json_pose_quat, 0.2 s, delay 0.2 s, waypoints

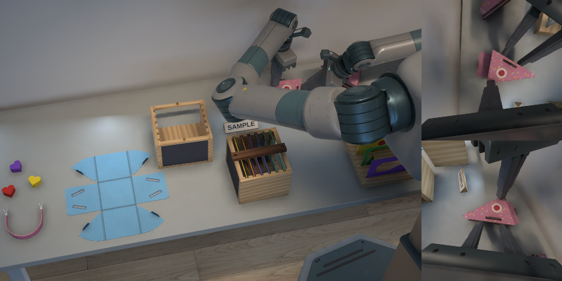R 557 49 38, 34 48 -81, 82 -57 0, 46. L 623 116 63, 0 2 -100, -100 -6 0, 0. Base. Camera -622 919 1658, 55 -26 -79, -41 -91 0
{"right": {"position": [0.557, 0.049, 0.038], "rotation": [0.144, -0.843, -0.441, -0.274], "gripper": 0.046}, "left": {"position": [0.623, 0.116, 0.063], "rotation": [0.006, -0.727, 0.686, 0.005], "gripper": 0.000}, "base": [0.000, 0.000, 0.000]}

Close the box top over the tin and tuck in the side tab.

{"right": {"rotation": [0.144, -0.843, -0.441, -0.273]}, "left": {"position": [0.623, 0.117, 0.059], "rotation": [0.013, -0.727, 0.687, 0.015]}, "base": [0.000, 0.000, -0.001]}
